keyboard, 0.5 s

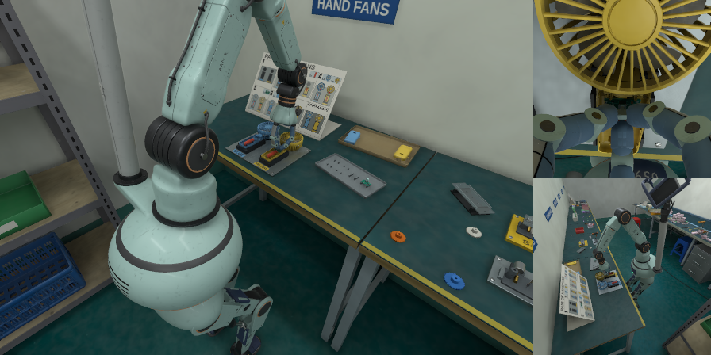R 42 517 827, -16 97 -17, 36 -10 -93, 4, tips 0 -12 146, 10 6 147, -5 3 144. Base. Camera 572, 0 63 78, 100 0 0

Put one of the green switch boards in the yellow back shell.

> e2 x4
